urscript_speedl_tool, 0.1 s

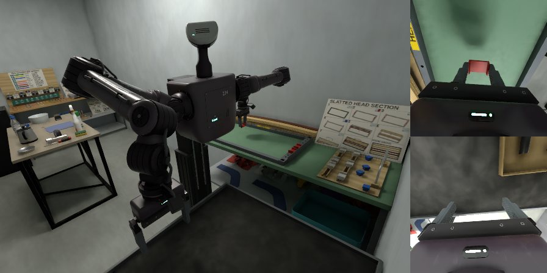R -129 399 354, 0 100 0, -73 0 -69, 110. L 231 547 1413, -1 100 0, -72 0 -69, 46. Base. Camera 1441, -4 40 91, 100 9 0

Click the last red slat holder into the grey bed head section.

speedl(in_tool([0.000, 0.000, 0.000, 0.00, 0.00, 0.00]), a=5) # right
rq_move(0) # right
speedl(in_tool([-0.284, 0.042, 0.004, 0.00, 0.00, 0.00]), a=5) # left
rq_move(171) # left
set_base([0.000, 0.000, 0.00])
